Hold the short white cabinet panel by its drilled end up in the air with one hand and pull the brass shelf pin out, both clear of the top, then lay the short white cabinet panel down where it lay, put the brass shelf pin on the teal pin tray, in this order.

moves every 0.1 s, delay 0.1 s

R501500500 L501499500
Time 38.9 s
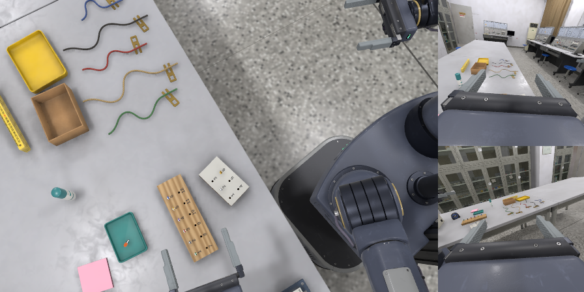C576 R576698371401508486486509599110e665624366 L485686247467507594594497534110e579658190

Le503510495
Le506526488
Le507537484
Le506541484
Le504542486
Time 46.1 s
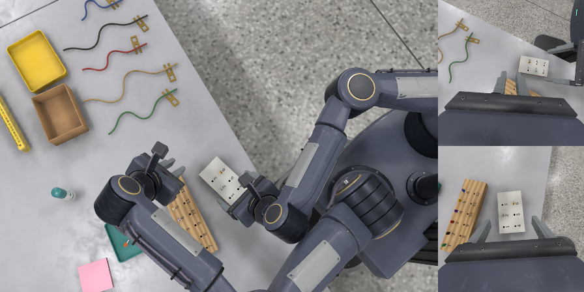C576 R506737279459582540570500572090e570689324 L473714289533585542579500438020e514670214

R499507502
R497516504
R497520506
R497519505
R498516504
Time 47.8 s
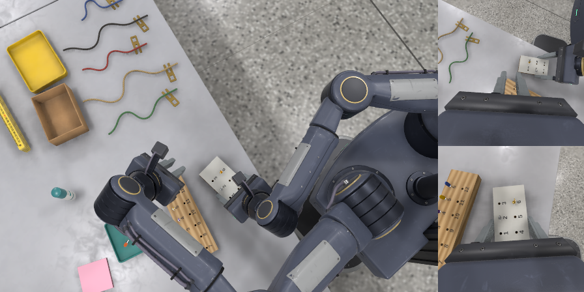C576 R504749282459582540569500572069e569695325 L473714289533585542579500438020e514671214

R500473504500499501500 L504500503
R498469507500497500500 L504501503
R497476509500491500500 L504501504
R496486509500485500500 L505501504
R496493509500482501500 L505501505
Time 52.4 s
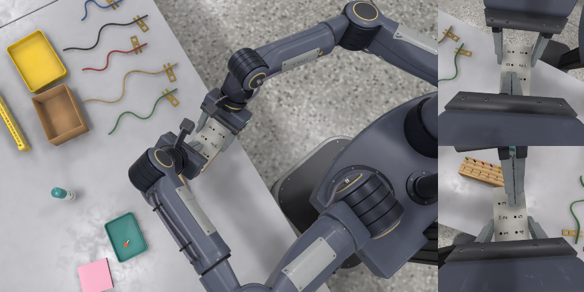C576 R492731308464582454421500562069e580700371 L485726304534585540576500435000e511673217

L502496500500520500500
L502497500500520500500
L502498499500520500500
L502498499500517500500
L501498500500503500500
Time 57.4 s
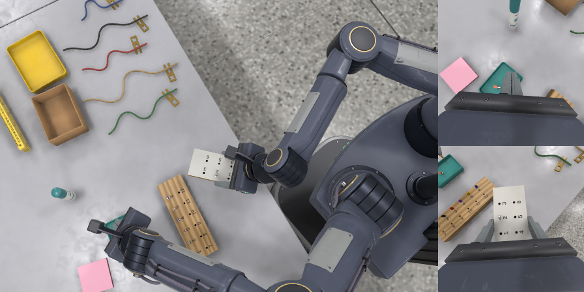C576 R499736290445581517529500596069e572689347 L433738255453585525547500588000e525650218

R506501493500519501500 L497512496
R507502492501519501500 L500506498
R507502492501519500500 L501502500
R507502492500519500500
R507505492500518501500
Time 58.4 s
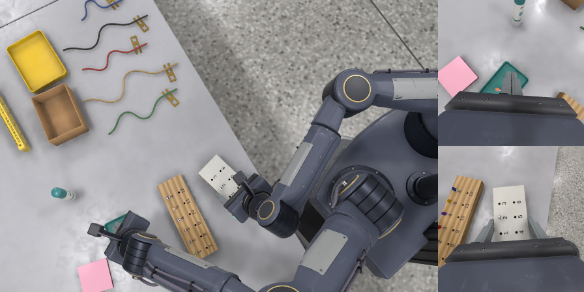C576 R503747282458581541569500572069e569694325 L432742254453585525547500588000e523652217

R501506500500500500520
R501502500
R501501500
hold
hold
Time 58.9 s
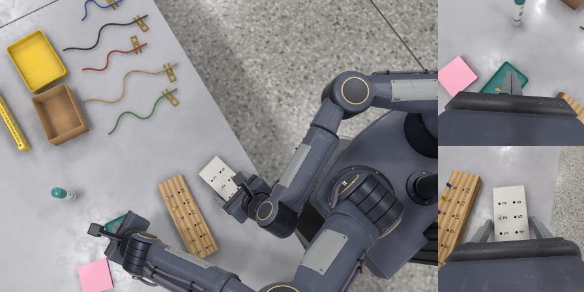C576 R503749282458581541569500572089e569695325 L432742254453585525547500588000e523652217

R502499500
R502497500
R503489499
R504480499
R507471501
R509465506e501484508
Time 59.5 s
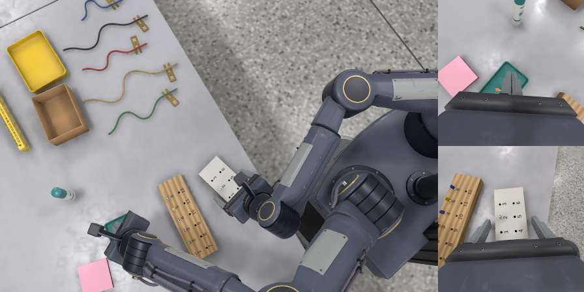C576 R504744282458581541569500572089e569691326 L432742254453585525547500588000e523652217

R511467511e501486513
R511472515
R510478515 L501498499
R509482513
R506490507
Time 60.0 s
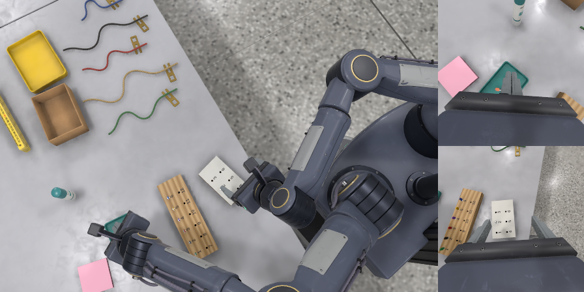C576 R509729288457581540569500573089e570684334 L432742254453585525547500588000e523652217

hold
hold
L501505501500499500500
L501510501
L502509501
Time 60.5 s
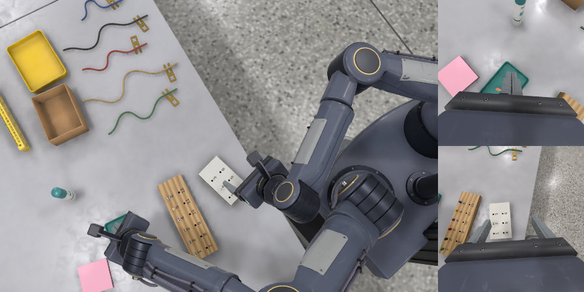C576 R510728289458581541569500572089e571683335 L432744254453585525547500588000e522653217

L502504501500500500514
L502502500
L501501500
hold
hold
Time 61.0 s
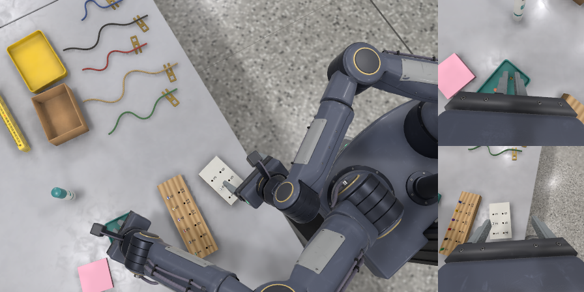C576 R510728289458581541569500572089e570683335 L432746255453585525547500588015e522654217

hold
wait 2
L503490499
L505481498
L510470496
L514465494
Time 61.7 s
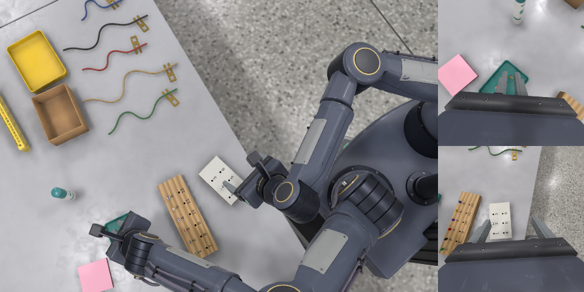C576 R510728289458581541569500572089e570683335 L434739254453585524547500589015e526650217

L518465492
L520469490
L519474491
L515479493
L509488496
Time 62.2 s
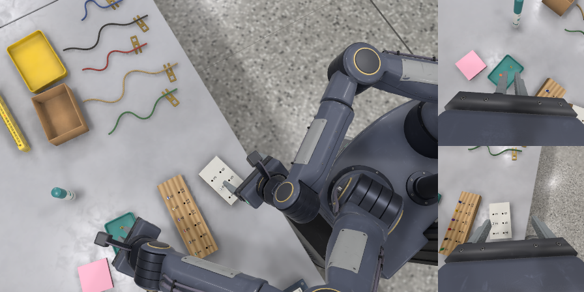C576 R510728289458581541569500572089e570683335 L443725249453585524547500589015e538639218

hold
hold
hold
hold
hold
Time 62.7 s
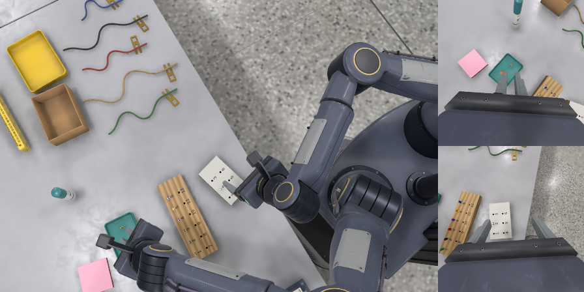C576 R510728289458581541569500572089e570683335 L443724249453585524547500588015e539639218

hold
hold
hold
hold
hold
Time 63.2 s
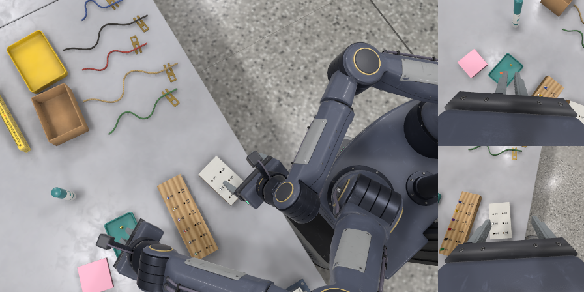C576 R510728289458581541569500572089e570683335 L443724249453585524547500588015e539639218

done
